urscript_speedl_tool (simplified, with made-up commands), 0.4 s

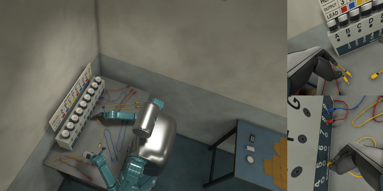R -223 1674 827, -92 36 -17, 19 76 62, 1, tips 18 34 124, 16 56 126, 6 45 62. L -204 1591 463, 1 95 33, 98 5 -17, 12, tips 15 -28 124, 15 -66 125, 6 -44 74. Base. Camera 1726, 11 83 54, 99 -14 0

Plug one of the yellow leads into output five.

right: speedl(in_tool([0.014, 0.001, 0.021, 0.01, -0.01, 0.00]), a=5)
right: rq_move(255)
right: set_thumb([0.000, 0.000, 0.000])
right: set_index([0.000, 0.000, 0.000])
right: set_middle([0.000, 0.000, 0.000])
left: speedl(in_tool([0.000, 0.000, 0.000, 0.00, 0.00, 0.00]), a=5)
left: rq_move(223)
left: set_thumb([0.000, 0.000, 0.000])
left: set_index([0.000, 0.000, 0.000])
left: set_middle([0.000, 0.000, 0.000])
set_base([0.000, 0.000, 0.000])
